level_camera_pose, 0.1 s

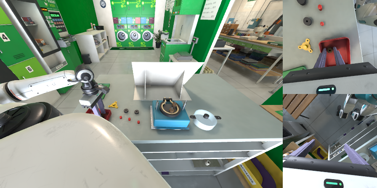R 466 186 -114, 0 100 0, -67 0 74, 128. L -231 435 350, 0 100 0, -17 0 -99, 31. Base. Head 48 39. Camera 1324, 0 63 78, 100 0 0
R616546222500600500433500574128 L442609337500600500483500401031 B500500500 E500500

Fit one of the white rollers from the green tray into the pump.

L442608337500600500483500401031
